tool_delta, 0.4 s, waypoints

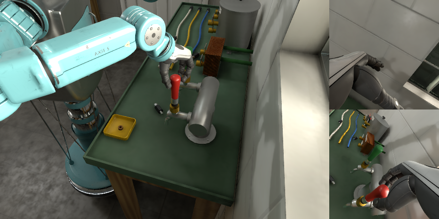R 22 406 482, 0 100 0, 76 0 65, 33, tips 15 23 124, 23 70 125, 7 71 125. L 60 153 741, 33 35 -88, -94 1 -35, 96, tips 15 12 123, 21 -106 124, 4 -106 125. Base. Camera 704, -1 74 68, 100 2 0

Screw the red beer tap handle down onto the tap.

R499500501500500404499t499500500i500500500m500500500 L501500499500500500500 B499499500
